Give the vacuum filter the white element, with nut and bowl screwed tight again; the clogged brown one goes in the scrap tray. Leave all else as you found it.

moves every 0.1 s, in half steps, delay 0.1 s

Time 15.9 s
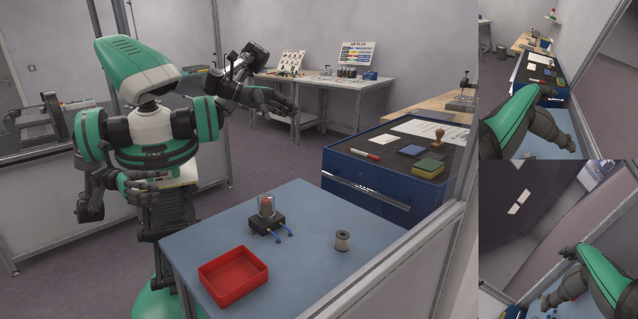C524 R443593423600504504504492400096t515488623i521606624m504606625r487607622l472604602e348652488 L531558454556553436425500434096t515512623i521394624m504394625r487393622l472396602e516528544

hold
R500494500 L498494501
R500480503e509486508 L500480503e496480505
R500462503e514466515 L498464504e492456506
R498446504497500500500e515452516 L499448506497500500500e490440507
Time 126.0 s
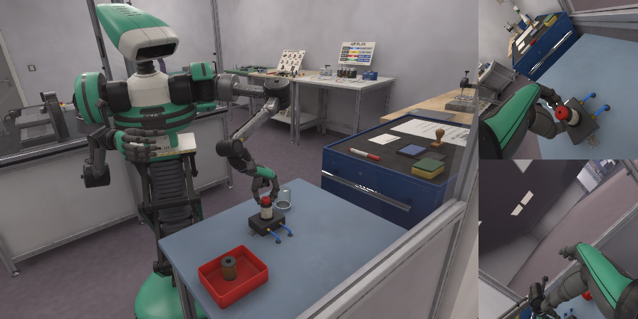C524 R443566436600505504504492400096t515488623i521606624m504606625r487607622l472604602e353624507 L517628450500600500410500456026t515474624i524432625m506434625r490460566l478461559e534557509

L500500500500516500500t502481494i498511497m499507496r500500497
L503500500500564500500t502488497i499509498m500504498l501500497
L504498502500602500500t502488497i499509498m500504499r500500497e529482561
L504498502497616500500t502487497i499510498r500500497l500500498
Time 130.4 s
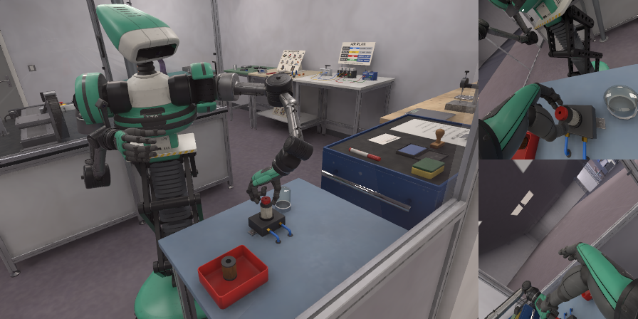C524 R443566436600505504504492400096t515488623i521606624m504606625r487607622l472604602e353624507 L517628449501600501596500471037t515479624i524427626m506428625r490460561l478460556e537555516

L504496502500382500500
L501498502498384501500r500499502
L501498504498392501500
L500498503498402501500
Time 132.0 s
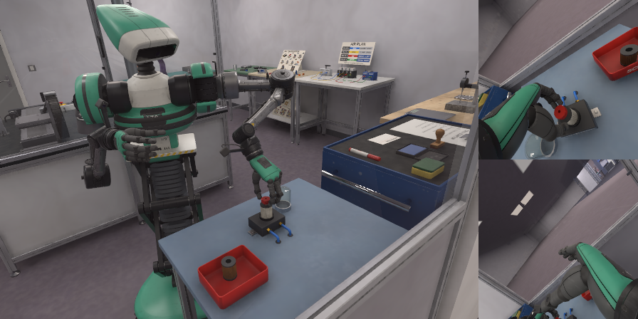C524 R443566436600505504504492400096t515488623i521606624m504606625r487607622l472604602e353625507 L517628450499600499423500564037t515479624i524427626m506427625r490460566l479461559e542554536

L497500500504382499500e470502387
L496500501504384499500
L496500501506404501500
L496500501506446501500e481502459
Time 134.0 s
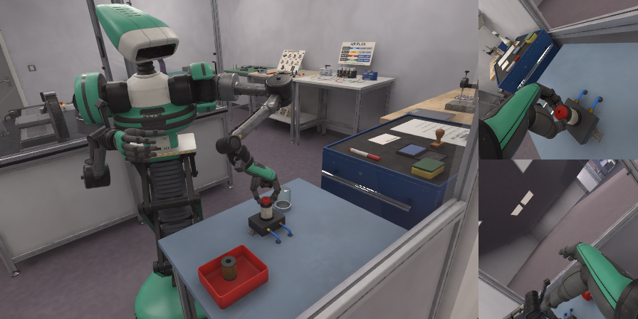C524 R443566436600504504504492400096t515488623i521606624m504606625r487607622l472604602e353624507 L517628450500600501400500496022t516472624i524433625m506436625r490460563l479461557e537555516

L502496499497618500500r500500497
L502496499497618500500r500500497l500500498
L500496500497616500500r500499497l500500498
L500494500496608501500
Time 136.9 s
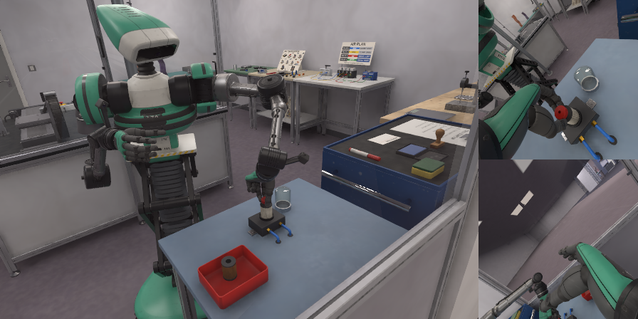C524 R443566436600505504504492400096t515488623i521606624m504606625r487607622l472604602e354625506 L516628449500600500528500404022t515472624i524433625m507437625r490457556l478459551e529553500

L498500501500510500500t500498500i500501500m500501500
L498500501499514498500t500501500i500499500m500499500
L498500501499514498500t500502500i500499500m500499500
L501500502500494500500t499502500i500498500m500498500
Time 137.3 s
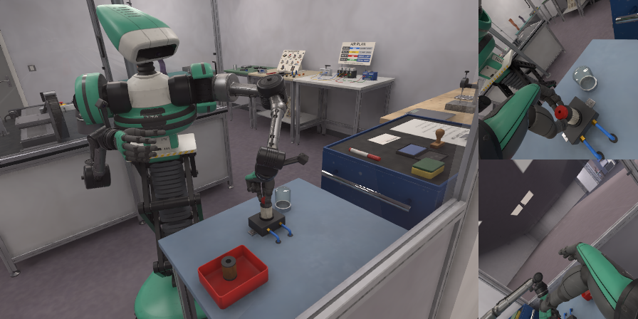C524 R443566436600505504504492400096t515488623i521606624m504606625r487607622l472604602e354625506 L516628449500600500522500402024t516473624i524432626m507436625r490457556l478459551e528553500

L502500499502446499500t499502500i500498500m500497500
L504500499502404499500t499505500i500495500m500493500r500502502l500501501e520508530
L504498499501386502500i500497500r500501504l500501503
L503496500501384502500r500503504l501503504
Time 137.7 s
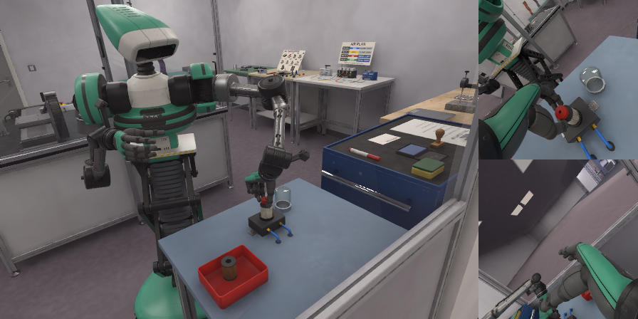C524 R443566436600504504504492400096t515488623i521606624m504606625r487607622l472604602e353625506 L516629448501600500551500414031t515476624i524428626m507432625r490458556l478459551e530554502

L503496500501382502500r500501506l501501505e539500578
L504496502500382500500r500500504
L504496502498382501500r500500504l500500503
L502498503498382501500
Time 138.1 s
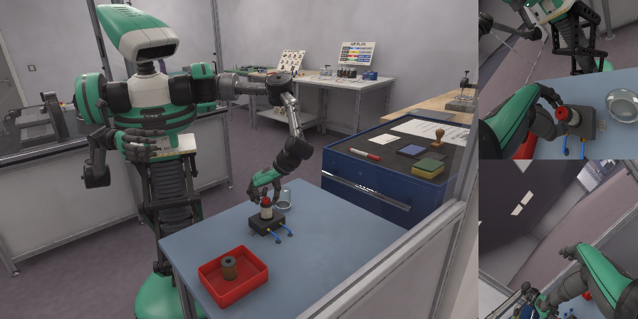C524 R443566436600505504504492400096t515488623i521606624m504606625r487607622l472604602e353624507 L517628448501600501597499477037t515479624i524427626m507428625r490459563l479461557e538554517

L502498503500382503500r500500502l500500502
L502496503500386503500
L502498503500396500500r500500501
L500498503500406500500
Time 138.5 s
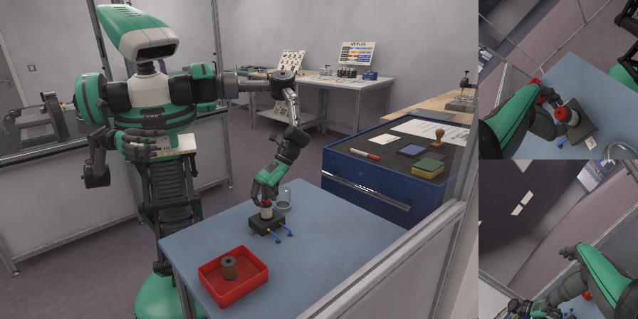C524 R443566436600505504504492400096t515488623i521606624m504606625r487607622l472604602e353624507 L518629449500600501584499555037t515479624i524427626m507428625r490459565l478461559e542555538

L498498501498412501500
L498498501498418501500
L498498501500422500500
L498498501500422500500
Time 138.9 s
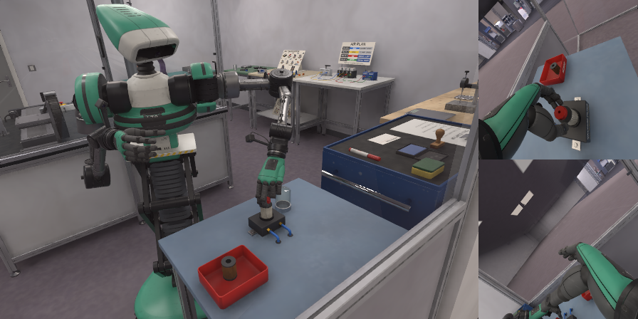C524 R443566436600504504504492400096t515488623i521606624m504606625r487607622l472604602e353624507 L518629450500600501535499594037t515479624i524427626m507428625r490460566l478461560e542555550

L498500501500420500500
L498500501500418500500
L498500501502410499500
L498500501502398499500e505496434
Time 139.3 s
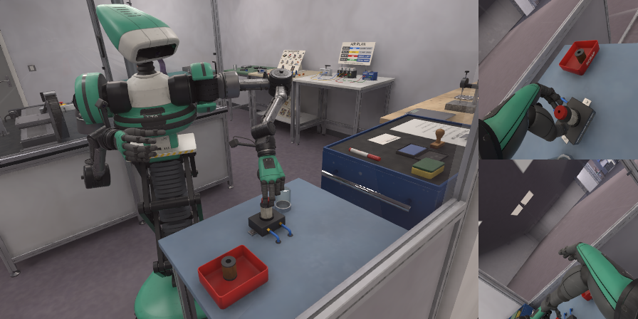C524 R443566436600504504504492400096t515488623i521606624m504606625r487607622l472604602e353624507 L517629450499600501481499598037t515479624i524427626m507428625r490460566l478461560e542555551

L497500500502388499500
L499500498502384499500e494488386
L498504501504384499500
L498500501504384499500
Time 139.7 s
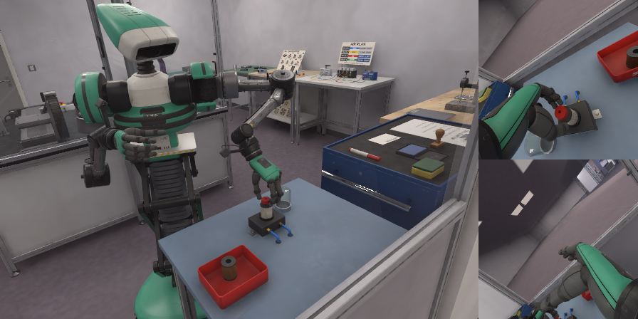C524 R443566436600505504504492400096t515488623i521606624m504606625r487607622l472604602e353624507 L517628450498600499419499559037t515479624i524427626m507428625r490460566l478461560e542554534

L496500501504382499500e468504391
L496500501504384499500
L496500501504416499500
L497500502506460501500
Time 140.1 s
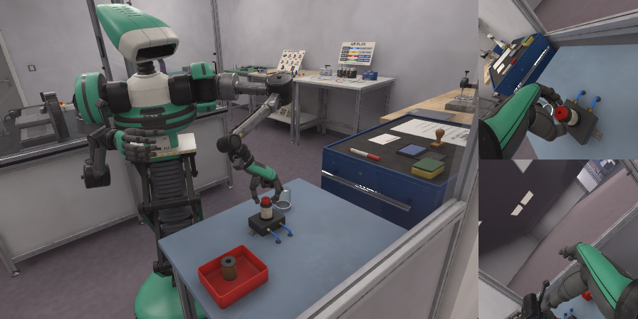C524 R443566436600504504504492400096t515488623i521606624m504606625r487607622l472604602e353624507 L517628450500600498402500482037t515479624i524427626m507428625r490460566l478461560e536555514

hold
L498498501503498500500
hold
L500500500500500500500
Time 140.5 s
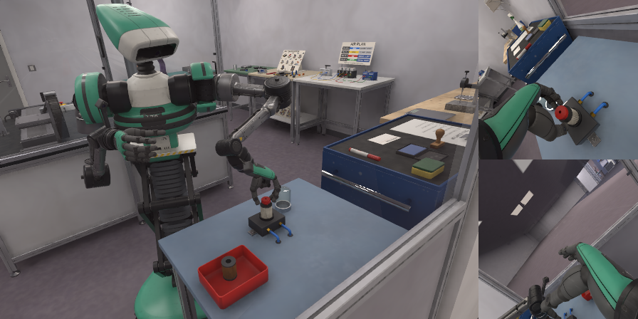C524 R443566436600505504504492400096t515488623i521606624m504606625r487607622l472604602e353624507 L517628450500600500406500465037t515479624i524427626m507428625r490460566l478461560e534556510

hold
L500500500t500499500i500502500
L500500500500494500500t500495500i500506500m500504501
L500500500500488500500i500506500e497498492
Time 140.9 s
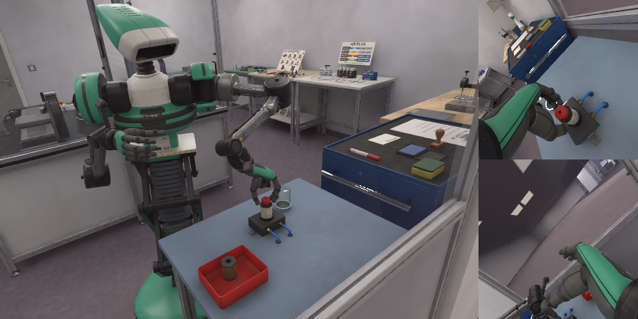C524 R443566436600505504504492400096t515488623i521606624m504606625r487607622l472604602e353624507 L517628450500600500406500465037t515479624i524427626m507428625r490460566l478461560e534556510

L500500500500484500500t500495500i500506500m500505500
L499500498500484500500t500496500i500505500m500506500
L499498498500486500500t500496500i500501500
L500498500500490500500t501496499i499504499m500502499
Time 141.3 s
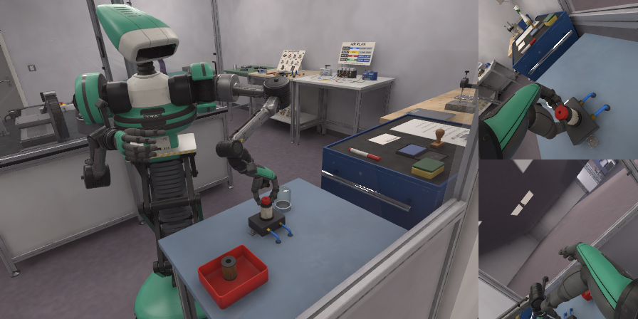C524 R443566436600505504504492400096t515488623i521606624m504606625r487607622l472604602e353624507 L517628450500600500410500456025t515474624i524433626m507434626r490460566l478461560e534556508

L500500500500522500500t502489497i498509497m499504497r500500498l501500498
L501500502500568500500t502486496i498510497m499506497r500500497e519488538
L501498502498600501500t502485496i499511497r500500497l501500497
L501498502497608500500r500500497
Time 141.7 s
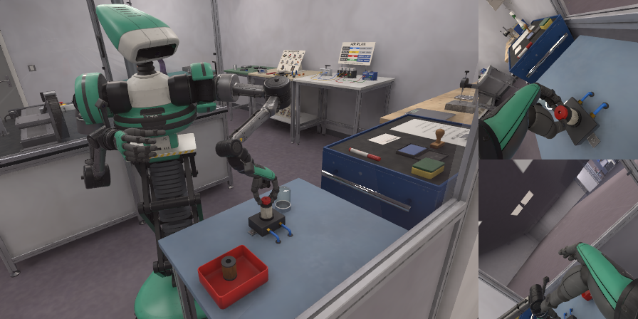C524 R443566436600504504504492400096t515488623i521606624m504606625r487607622l472604602e353624507 L517629450500600500404500471022t515472624i523434626m506436624r490460564l479461558e535555511

L501498502497610500500t502483495i499512497m500506498r500500497l501500497
L500498500497610500500t502481494i498513496m500506498r500500497
L502498499497610500500t502480494i497514496m500507498r500500497l500500498
L499496498497608500500r500500497l500500498
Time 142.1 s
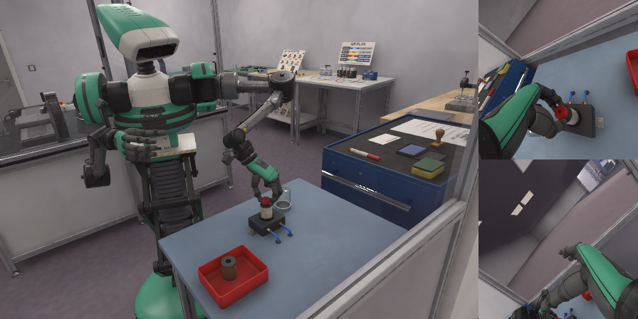C524 R443566436600505504504492400096t515488623i521606624m504606625r487607622l472604602e353624507 L517629450500600501411499545021t515471624i525434626m506437624r491460561l480461555e541555529

L500496500497606500500
L499496498498604501500i498515496m500507497r499499498l500499498
L499496498498596501500
L497496500497586502500
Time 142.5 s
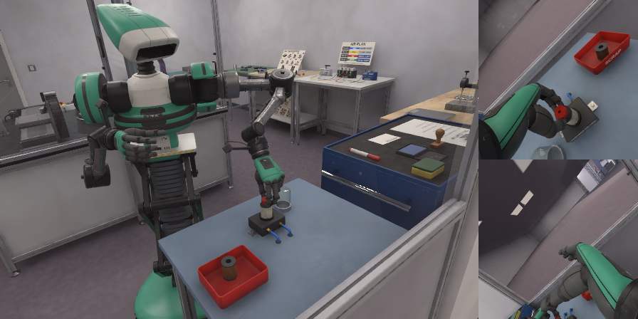C524 R443566436600505504504492400096t515488623i521606624m504606625r487607622l472604602e353624507 L518629450501600501465499594020t514470624i524433626m506437625r490460558l479460552e542555547

L497496500497580502500t503483495i498514496m500506498r500498499l500499499
L497496500498578501500t503485496
L497496500498578501500m500506498
L497496500498578501500t503486496i499513496m500505498r500499499l500499500
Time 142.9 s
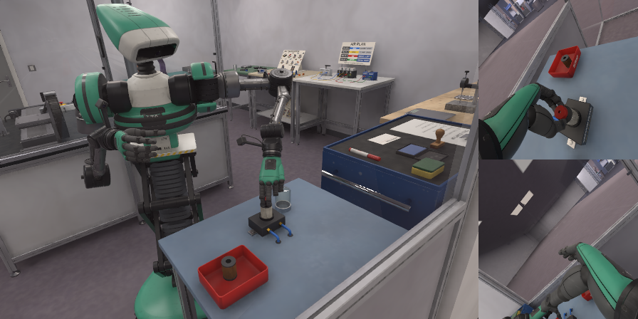C524 R443566436600505504504492400096t515488623i521606624m504606625r487607622l472604602e353624507 L518629449501600501523499597021t514471624i524433626m506437625r490458556l478459551e542555551

L497496500500584503500t503487496
L496496498498590501500m501504498e503494438
Re500502497 L494496499498598501500t502488496i498512496
L496496501500606500500t503486496e494492409
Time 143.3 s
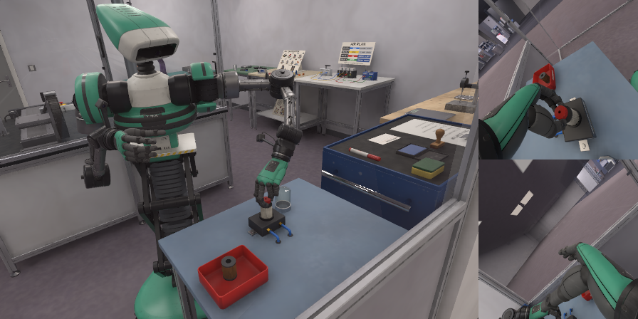C524 R443566436600505504504492400096t515488623i521606624m504606625r487607622l472604602e353624507 L518629449500600500573500569021t514471624i525434626m506437625r490457556l478458551e542555543

L496496501500610500500t503482495i498513496m500506498
L497494500500610500500t505480494i498513496m500507498
L496498501500610500500m500507497e470496397
L497498502499610498500t504482494m500505497
